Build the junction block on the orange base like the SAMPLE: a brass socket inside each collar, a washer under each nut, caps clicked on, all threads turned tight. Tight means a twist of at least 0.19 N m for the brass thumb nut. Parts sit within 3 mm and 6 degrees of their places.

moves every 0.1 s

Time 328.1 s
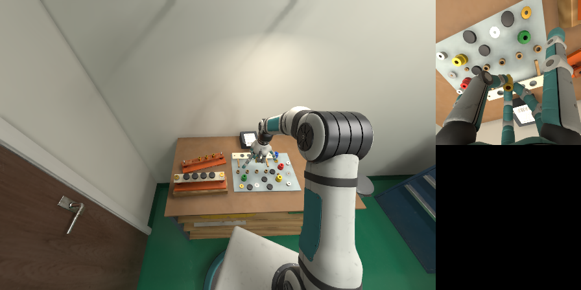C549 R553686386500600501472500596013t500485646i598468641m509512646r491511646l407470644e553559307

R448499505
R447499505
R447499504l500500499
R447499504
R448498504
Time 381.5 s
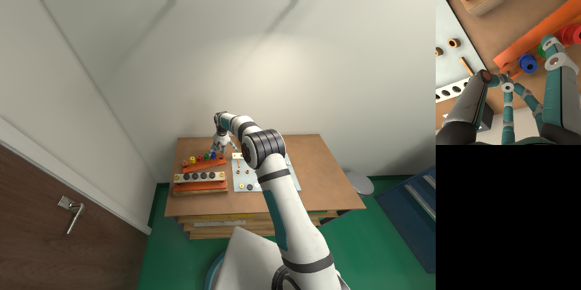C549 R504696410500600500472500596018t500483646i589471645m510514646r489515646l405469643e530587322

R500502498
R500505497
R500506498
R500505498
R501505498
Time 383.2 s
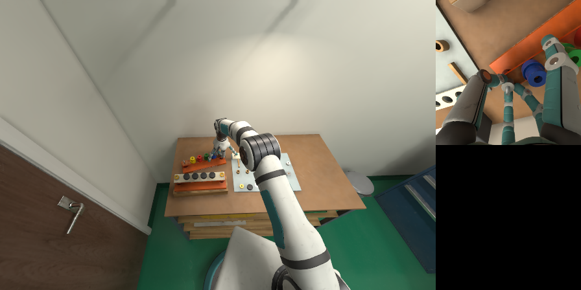C549 R504707410500600500472500596019t500483646i589471645m510514646r490515646l406469644e530593325

Rt500499500m500501500r500501500
Rm500501500r500501500
Rt500499499r500501499
R501498499i502500499m501501499
R501496499t500495500i506498497m504505500r497504500l496498497
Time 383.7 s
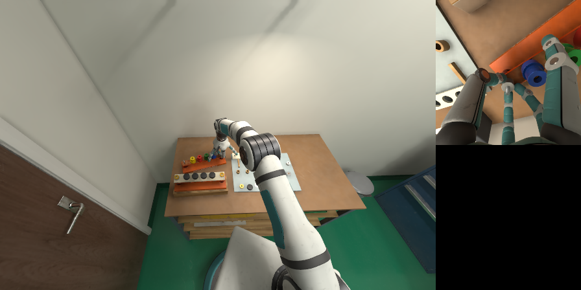C549 R504707410500600500472500596023t500481645i590471645m511516646r488517646l405469643e530593324

R501494499t500491501i514495492m506508500r495507501l490497493
R500490498t500490501i516495490m506508500r494508501l488496491
R501485498i514496490r496505500l488496490
R507481498i511497492m502503500l493497494
R515481497i507498494r499501500l494498495
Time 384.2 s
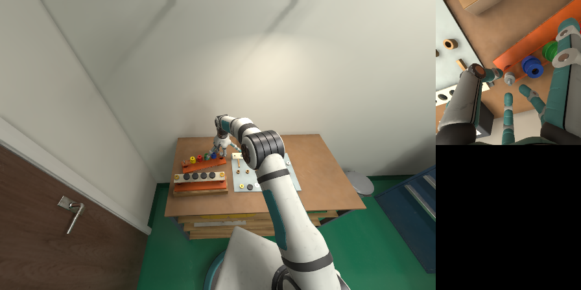C549 R506700410500600500472500596044t500470646i610465632m518524646r483524646l390464632e531589323

R526487496500501500500
R536494496500502500500i502499498
R545498495500503500500l499500499
R551499494500504500500
R554499493500504500500
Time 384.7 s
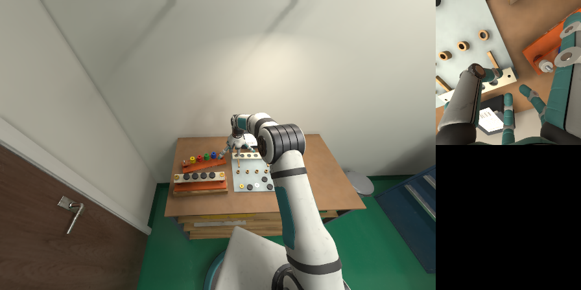C549 R528698408500600500477500597044t500470647i613463629m518524646r483525646l389464631e540581322

R555499493500504500500l498499498
R555499493500505500500
R554499494500506500500
R554499493500507499500l500500499
R554498493500507499500
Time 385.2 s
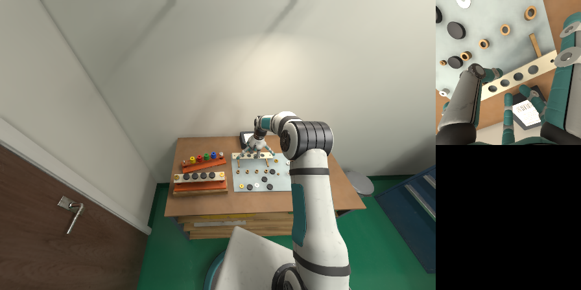C549 R558698404500600500488500599044t500470647i613463629m518524646r483525646l388463630e554577321

R554498493500507500500
R554499494500507500500
R555499494500507499500l500500501
R555499493500506499500
R554501493500505500500l500500501
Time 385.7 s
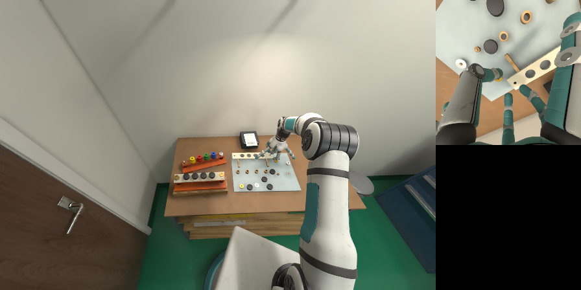C549 R588698402500600500500500600044t500470647i613463629m518524646r483525646l387463629e568577319

R553505493500504500500
R551513494500503500500
R547521494500503499500l499500499
R537525495
R526525496501501500500
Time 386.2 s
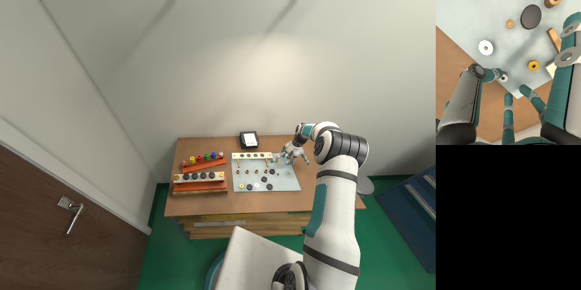C549 R612708399500600500505500600044t500470647i613463629m518524646r482525646l389464631e581587320

R515519498501501500500l498499498
R506512498
R502504499
Rl499500499
R500499499
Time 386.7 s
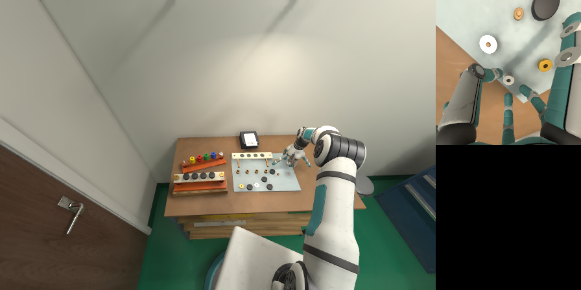C549 R615713399500600500506500600044t500470647i613463629m518524646r482525646l388463630e584591321

hold
hold
hold
R500504498t500503500m498498500r502497500
R500509498t500507500m496495500r504494500
R500510498t500510500m494492500r506492500
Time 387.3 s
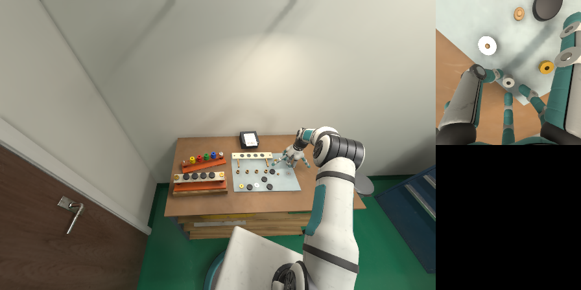C549 R615715399500600500506500600039t500473647i613463629m516523646r484522647l389464631e584593322

R501507499t500511500m494491500r506491500
R501504499t500502499m499499499r501498499
Rt500506497i498501502m497495497r504495497l500500499
Rt500503500i501500500m499498500r502498500l498499498
hold
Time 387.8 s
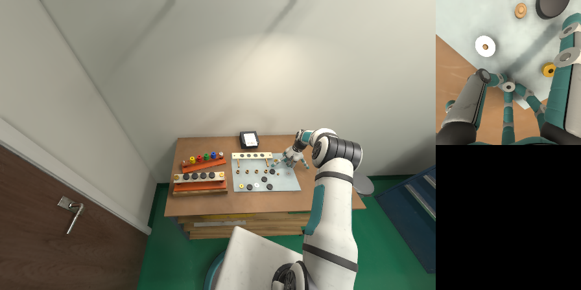C549 R615718399500600500506500600021t500482646i612464630m512516646r489515646l390464632e584594322

Rt500500499i499500500m499500499r500499499l497499497
Rt500506495i497501503m496496496r503495496l501501501
Rt500510493i495502505m494492494r505492494l506502505
R500497499i494502505m495493496l507502506
R499492499i493502505l506502505
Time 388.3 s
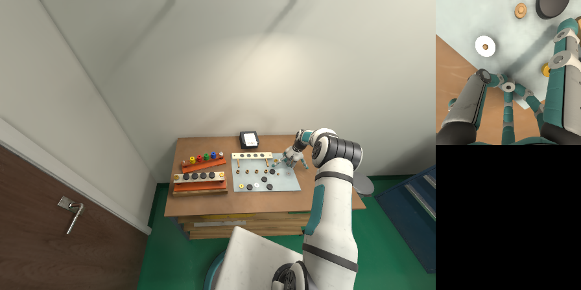C549 R615718399500600500506500600019t500483645i607465635m511515645r490514645l395466636e584594322

R497485498i494502504l504501503
R491475498i494502504r505493496l503501502
R482466498i494502504l503501502
R470461498500499500500i493502504
R461462498i494502503l503501502
